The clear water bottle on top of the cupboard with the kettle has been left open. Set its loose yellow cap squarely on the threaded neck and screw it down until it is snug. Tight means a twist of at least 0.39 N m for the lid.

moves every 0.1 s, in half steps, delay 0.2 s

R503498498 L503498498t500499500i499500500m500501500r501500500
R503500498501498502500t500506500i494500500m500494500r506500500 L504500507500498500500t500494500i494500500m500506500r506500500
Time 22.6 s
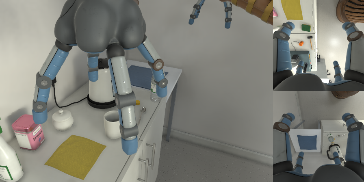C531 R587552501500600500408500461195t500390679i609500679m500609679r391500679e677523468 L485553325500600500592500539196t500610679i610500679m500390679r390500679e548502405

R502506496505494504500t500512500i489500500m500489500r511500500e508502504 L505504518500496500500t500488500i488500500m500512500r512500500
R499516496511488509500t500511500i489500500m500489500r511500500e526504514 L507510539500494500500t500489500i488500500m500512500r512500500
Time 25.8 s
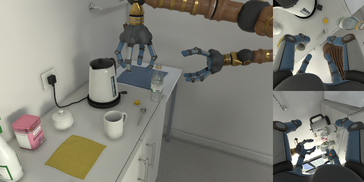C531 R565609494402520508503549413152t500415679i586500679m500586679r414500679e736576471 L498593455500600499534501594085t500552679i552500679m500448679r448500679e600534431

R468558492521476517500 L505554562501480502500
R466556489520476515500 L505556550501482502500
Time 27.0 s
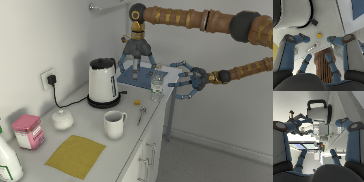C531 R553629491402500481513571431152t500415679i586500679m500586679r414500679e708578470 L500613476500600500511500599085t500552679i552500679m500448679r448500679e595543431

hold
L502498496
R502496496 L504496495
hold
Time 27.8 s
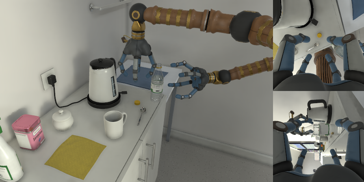C531 R554629491402500481513571430152t500415679i586500679m500586679r414500679e708578470 L501613476500600500511500599085t500552679i552500679m500448679r448500679e596543431

R458506488t500512500i492500500m500492500r508500500 L506542498t500491500i491500500m500509500r509500500
R437512482t500513500i489500500m500489500r511500500e419508477 L507566500500502500500i492500500m500508500r508500500
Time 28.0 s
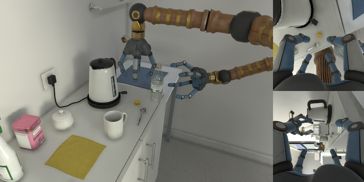C531 R553629491402500481513571431151t500415679i586500679m500586679r414500679e708578470 L501614476500600500511500599084t500552679i552500679m500448679r448500679e596543431

R426514483t500507500i489500500m500489500r511500500e407510469 L506580501t500496499i494500499m500506499r506500499
R426508483t500503500i496500500m500496500r504500500 L504584499t500499500i499500500m500501500r501500500
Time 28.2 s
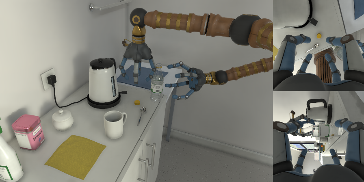C531 R547630490402500481514571431138t500423679i581500679m500581679r419500679e704579469 L501620476500600500511500599074t500546679i547500679m500453679r453500679e596545431

R437506482t500502500i496500500m500496500r504500500 L503582498t500499500i499500500m500501500r501500500
R456500489t500493500i497500499m500497499r503500499 L503578498t500494499i492500498m500508498r508500498
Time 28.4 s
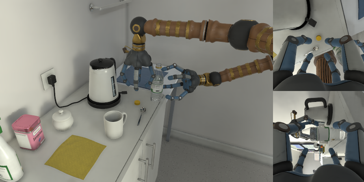C531 R539632488402500480514571431128t500428679i575500679m500575679r425500679e694579466 L502629476500600499512501599068t500544678i544500678m500456678r456500678e596550430

R474500491t500502500i485500499m500485499r515500499 L503574498501502502500t500499500i499500500m500501500r501500500e483540490
R489498495t500501500i499500500m500499500r501500500 L503562498t500499500i498500500m500502500r502500500e482532491
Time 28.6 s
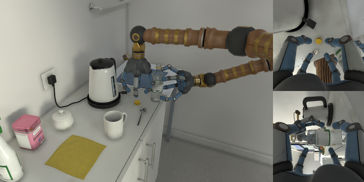C531 R532632486402500480514571431126t500428679i574500679m500574679r426500679e686580463 L502639476500600499512501599067t500543678i544500678m500456678r456500678e595555429

Rt500510499i493500499m500493499r507500499 L503546498t500494498i491500497m500509497r509500497e484524491
Rt500501500i505500500m500505500r495500500 L502530496t500499500i499500500m500501500r501500500e486518493
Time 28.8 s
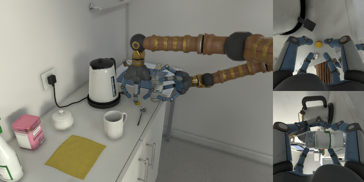C531 R529632486402500481514571431120t500427679i567500679m500566679r433500679e683581461 L502647476500600499513501599062t500541678i540500678m500460678r460500678e594559428

L502514499t500495499i492500498m500508498r508500498
L502502499t500503502i504500503m500496503r496500503
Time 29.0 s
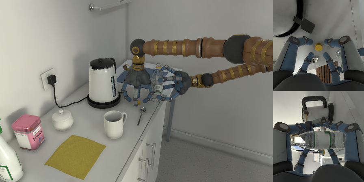C531 R529632486402500481514571431115t500431679i566500678m500566678r434500678e682581461 L502652476500600499513501599055t500538677i536500677m500464677r464500677e593562427

Rt500499500 Lt500498500i497500500m500503500r503500500
Lt500503501i505500502m500495502r495500502
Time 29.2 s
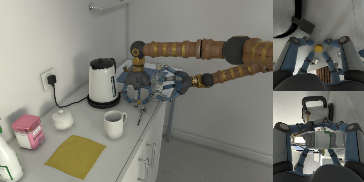C531 R529632486402500481513571431120t500430679i569500679m500569679r430500679e682581461 L502653476500600500513500599053t500537677i535500677m500465677r465500677e593563427

L502498499t500503501
Rt500503500i497500500m500497500r503500500
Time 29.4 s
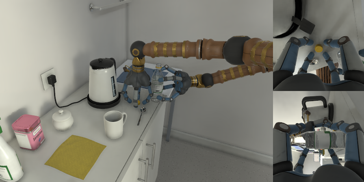C531 R529632486402500481513571431121t500429679i570500679m500570679r430500679e682581461 L502653476500600500513500599054t500537678i536500678m500464678r464500678e593563427

Rt500505500i495500500m500495500r505500500 L503500498
Rt500505500m500495500 L503502498i502500500r498500500
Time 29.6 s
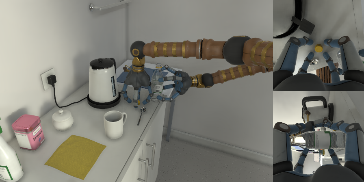C531 R529632486402500481513571431122t500429679i570500679m500570679r430500679e682581461 L502653476500600500513500599058t500539678i538500678m500461679r462500678e593563427

Rt500505500i495500500m500495500r505500500
Rt500505500i495500500m500495500r505500500 L503502498r497500501
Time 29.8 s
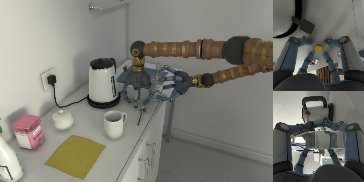C531 R529632486402500481513571431115t500433679i567500679m500567679r433500679e682581461 L502653476500600500513500599059t500540679i539500679m500461679r461500678e593563427

Rt500505500i495500500m500495500r505500500 Lt500502501m500498501r498500501
Rt500505500i495500500m500495500r505500500
